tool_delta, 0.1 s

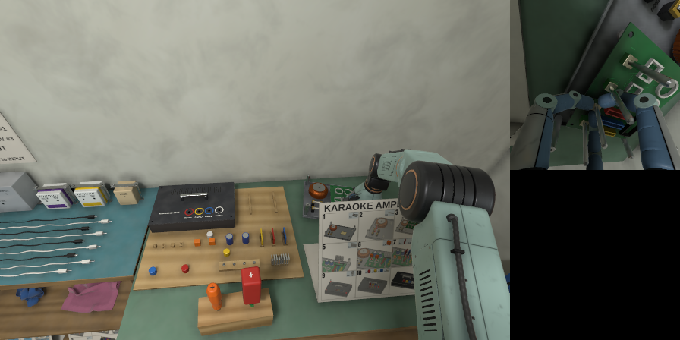R 393 725 602, 3 99 16, 18 -16 97, 10, tips 0 -10 131, 12 7 134, -13 7 134. Base. Camera 762, 0 66 75, 100 0 0

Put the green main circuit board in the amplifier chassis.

R500499509500500500490t500511493i476490477m525489477 B500500500
